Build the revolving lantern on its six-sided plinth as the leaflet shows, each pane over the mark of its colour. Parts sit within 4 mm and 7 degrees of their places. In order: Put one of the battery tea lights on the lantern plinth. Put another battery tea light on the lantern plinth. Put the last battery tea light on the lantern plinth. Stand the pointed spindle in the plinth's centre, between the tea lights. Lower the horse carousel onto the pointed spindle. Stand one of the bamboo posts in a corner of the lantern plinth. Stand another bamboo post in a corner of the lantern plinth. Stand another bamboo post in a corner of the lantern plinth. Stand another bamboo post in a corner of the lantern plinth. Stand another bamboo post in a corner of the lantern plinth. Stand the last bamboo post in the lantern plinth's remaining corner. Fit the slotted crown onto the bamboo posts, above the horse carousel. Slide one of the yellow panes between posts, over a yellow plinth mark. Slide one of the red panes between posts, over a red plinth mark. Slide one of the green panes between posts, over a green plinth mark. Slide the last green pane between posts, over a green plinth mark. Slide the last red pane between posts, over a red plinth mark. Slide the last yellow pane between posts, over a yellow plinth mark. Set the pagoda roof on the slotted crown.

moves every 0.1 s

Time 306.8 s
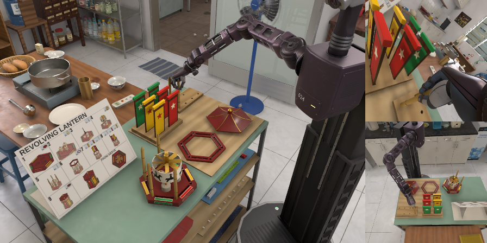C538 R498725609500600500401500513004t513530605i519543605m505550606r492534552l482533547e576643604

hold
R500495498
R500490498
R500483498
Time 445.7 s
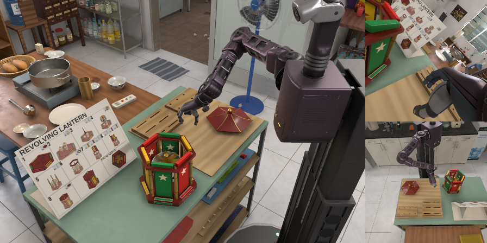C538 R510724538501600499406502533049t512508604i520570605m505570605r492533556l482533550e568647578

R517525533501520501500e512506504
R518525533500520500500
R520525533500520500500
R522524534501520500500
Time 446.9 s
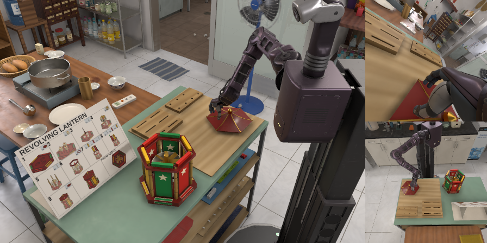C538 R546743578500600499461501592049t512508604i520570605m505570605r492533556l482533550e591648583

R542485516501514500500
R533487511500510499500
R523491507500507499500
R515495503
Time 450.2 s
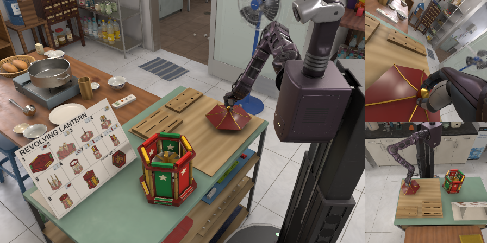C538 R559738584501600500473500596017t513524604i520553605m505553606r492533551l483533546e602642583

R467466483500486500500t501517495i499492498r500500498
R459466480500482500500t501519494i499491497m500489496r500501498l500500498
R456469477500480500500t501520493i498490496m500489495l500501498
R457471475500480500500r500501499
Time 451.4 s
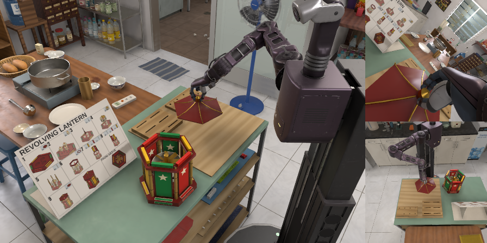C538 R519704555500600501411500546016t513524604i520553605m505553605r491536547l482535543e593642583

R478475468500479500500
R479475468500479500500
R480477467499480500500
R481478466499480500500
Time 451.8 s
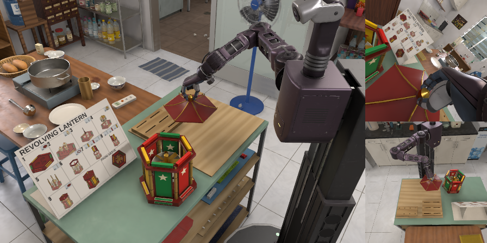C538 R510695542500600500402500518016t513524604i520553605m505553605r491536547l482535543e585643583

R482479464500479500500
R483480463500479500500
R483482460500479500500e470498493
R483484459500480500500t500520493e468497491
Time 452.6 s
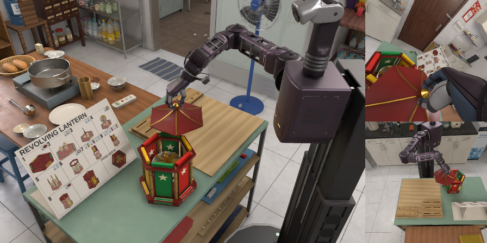C538 R496683509500600500408500461016t512524604i520553605m505553605r491536547l482535543e559641574

R483496447500480500500
R483500446500481500500
R484504448500483500500
R487509455500485501500
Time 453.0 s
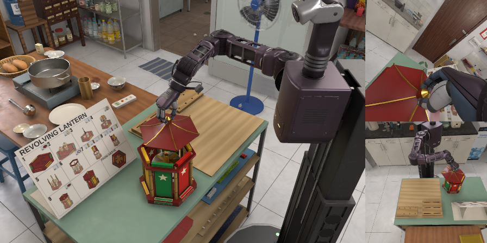C538 R489684488501600500421501439016t512524604i520553605m505553605r491536547l482535543e542642562

R491512467500489501500
R496514481499493500500
R499511491499496500500
hold
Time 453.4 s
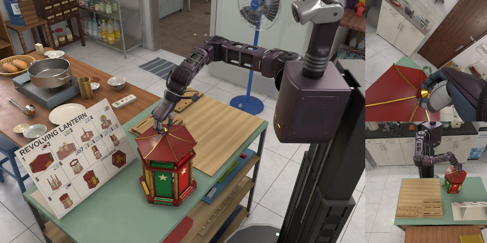C538 R487689481500600500427500431016t512524604i520553605m505553605r491536547l482535543e536646556

hold
hold
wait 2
R502499499
hold
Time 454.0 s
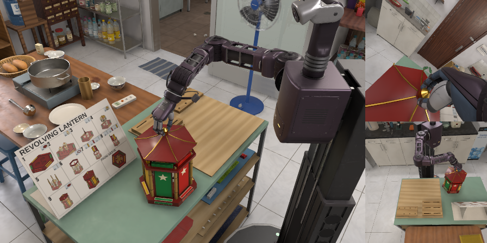C538 R487689481500600499427500431016t512524604i520553605m505553605r491536547l482535543e536646556

hold
R502499499
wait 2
Rt502519494m500488495l501499502
Rm500490496
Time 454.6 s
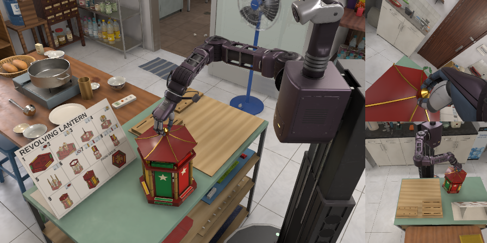C538 R487689481500600500427500431017t512524604i520553605m505553605r491536547l482534543e536646556

Rl501499502
Rl501499501
Rl501499501
Rl501499501
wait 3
R501500498
R501502497501501501500e499498499
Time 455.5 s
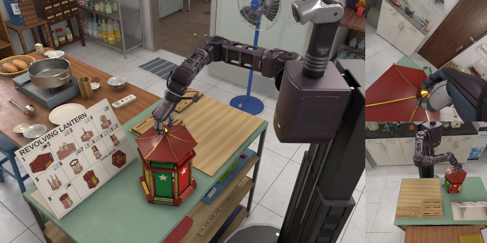C538 R487689481500600500427500431017t512524604i520553605m505553605r491536547l483532545e536646556

R501504497e499498499
R502505498
R502505498
R502506499
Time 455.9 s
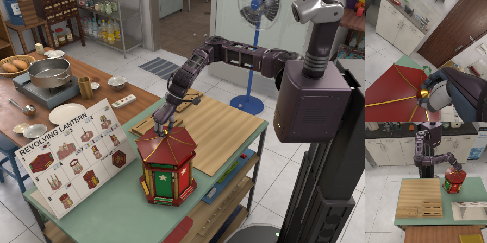C538 R487692481499600500427500432017t512524604i520553605m505553605r491536547l483532545e536646556

R501505499
R501505499
R501505499
R501505499500501500500
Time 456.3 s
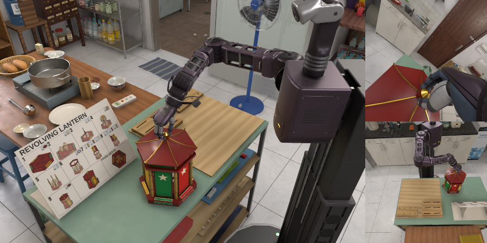C538 R487694481499600500427500432017t512524604i520553605m505553605r491536547l483532545e536647556

R501505499
hold
hold
R501500499
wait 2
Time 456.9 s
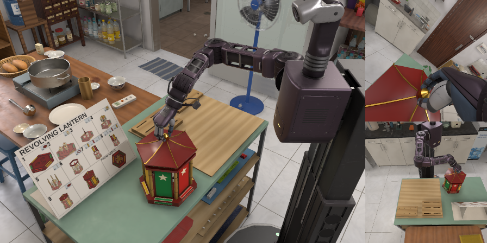C538 R487696481499600500426500433017t512523604i520553605m505554606r491536547l482532545e536648556

Rt501511497i499495498m500494498l500500501
Rt500501500i500499500m500499500l500500501
R501499499t500498500i500502500m500502500l501500500
R501498499t500496500i500504500m500504500l501500500
R501493498t500492500i500509500m500510500r500500501l500500501
R501485498t500481499i500521500m500521499l500500503
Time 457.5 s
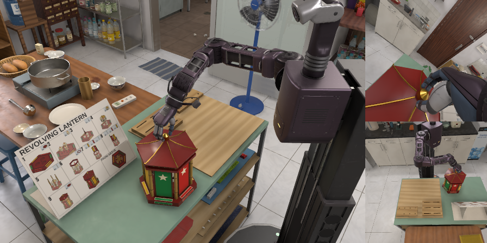C538 R487694481499600500426500433032t512517605i520561605m505562606r491536548l482532546e536648556

R502474498t500478500i500523500m500523499r500498505
R502466499t501484500r500499503l500500502
R501461499m500506500l500500502
R501462499t500498500r500500502
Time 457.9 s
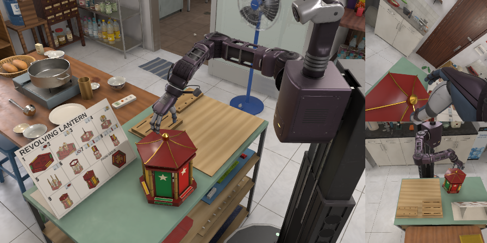C538 R487680480499600500426500433071t513497605i520581605m505581605r491534551l482532549e536642556

R501469499
R501478499
R501489499r500500502
hold
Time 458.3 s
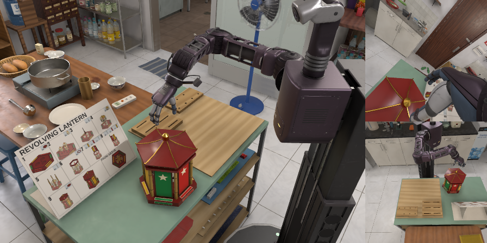C538 R487673481499600500426500433071t512497605i520581605m505581605r491534554l482532550e536637555

Rr500500502
R501500498
hold
hold
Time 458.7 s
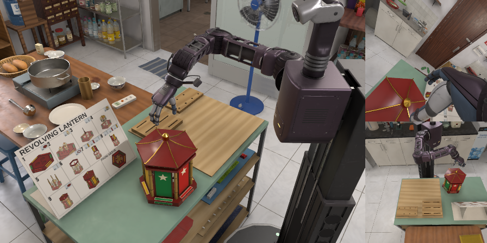C538 R487673480499600500426500433071t512497605i520581605m505581605r491534555l482532550e535637555

hold
hold
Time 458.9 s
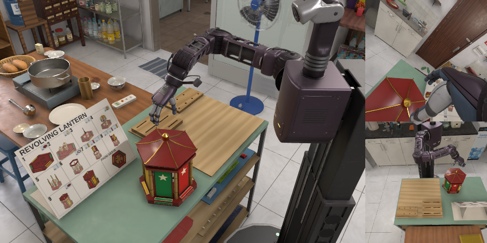C538 R487673480499600500426500433071t512497605i520581605m505581605r491534555l482532550e535637555

hold
hold
hold
hold
hold
hold
hold
hold
hold
hold
hold
hold
hold
R501499499
done
